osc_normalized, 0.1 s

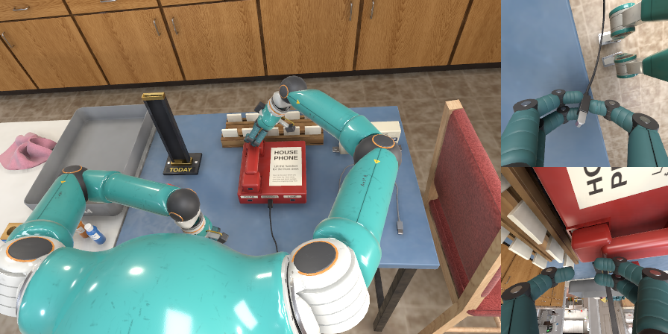R 641 -48 108, 13 57 -81, -98 21 -1, 25, tips 0 -22 129, 12 20 131, -12 20 131. L 285 55 21, 0 0 -100, -96 29 0, 3, tips 0 12 129, 12 -10 131, -12 -5 129. Base. Camera -121 -212 880, 63 16 -76, 9 -99 -13

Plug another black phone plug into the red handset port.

[0.000, 0.000, 0.000, 0.000, 0.000, 0.000, 0.48, 0.000, 0.000, 0.000, 0.000, 0.000, 0.000, 0.000, 0.000, 0.000, 0.011, 0.005, 0.013, 0.000, 0.000, 0.000, 1.00, 0.000, 0.000, 0.000, 0.000, 0.000, 0.000, 0.000, 0.000, 0.000, 0.000, 0.000, 0.000]
